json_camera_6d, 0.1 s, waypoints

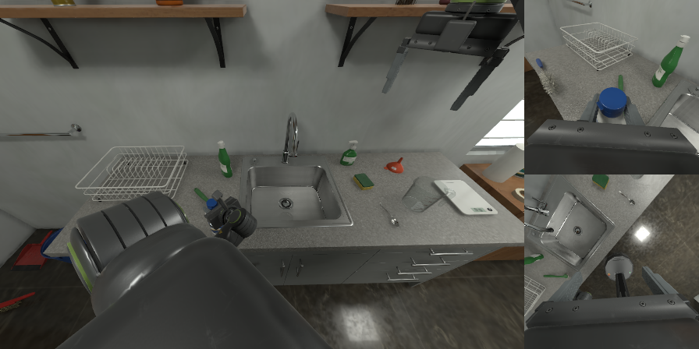R 316 -161 357, 0 71 71, 72 49 -49, 110. L -189 117 670, -64 -10 77, 70 -50 51, 41. Camera 1653, 0 -71 -71
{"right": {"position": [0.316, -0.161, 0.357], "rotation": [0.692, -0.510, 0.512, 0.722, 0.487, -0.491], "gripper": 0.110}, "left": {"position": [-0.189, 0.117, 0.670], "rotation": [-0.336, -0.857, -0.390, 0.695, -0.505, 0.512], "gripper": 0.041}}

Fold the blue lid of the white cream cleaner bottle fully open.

{"right": {"position": [0.317, -0.161, 0.358], "rotation": [0.692, -0.510, 0.511, 0.722, 0.488, -0.490], "gripper": 0.110}, "left": {"position": [-0.187, 0.121, 0.671], "rotation": [-0.389, -0.861, -0.328, 0.696, -0.507, 0.508], "gripper": 0.029}}
